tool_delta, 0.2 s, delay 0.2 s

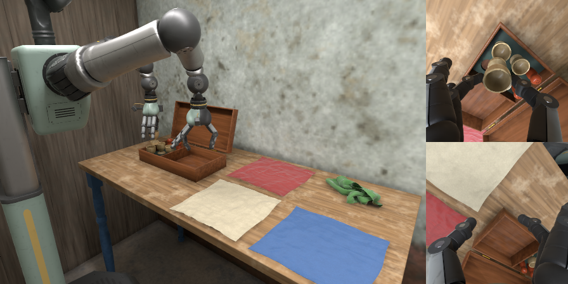R -57 338 956, -1 100 0, -100 -1 -7, 69, tips 0 -44 145, 23 100 131, 0 43 147, -23 100 131. L -298 365 1254, -1 100 0, 12 0 99, 41, tips 0 31 145, 23 -78 145, 0 -28 146, -23 -79 145. Base. Camera 520, -1 32 95, 100 2 0

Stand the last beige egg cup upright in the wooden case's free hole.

R500500500500500500501t500500500i500503497m500500500r500503497 L468473529500499498485t500489497i500500500m500516495r500501500
